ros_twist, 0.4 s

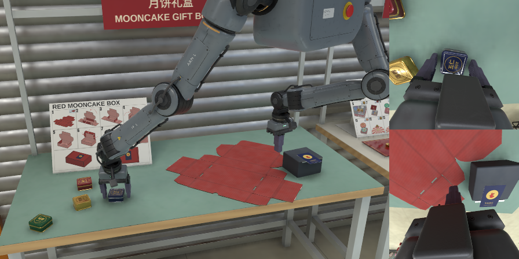R 209 -202 118, 0 0 -100, -19 -98 0, 0. L 486 393 21, 17 -14 -97, -63 -78 0, 78. Base. Camera -644 973 775, 70 -60 -37, -65 -76 -1

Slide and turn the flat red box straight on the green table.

right_twist: {linear: {x: 0.000, y: 0.000, z: 0.000}, angular: {x: 0.00, y: 0.00, z: 0.00}}
right_gripper: {position: 0.000}
left_twist: {linear: {x: -0.019, y: -0.115, z: 0.102}, angular: {x: 0.04, y: 0.06, z: 0.03}}
left_gripper: {position: 0.078}
cmd_vel: {linear: {x: 0.000, y: 0.000}, angular: {z: 0.000}}
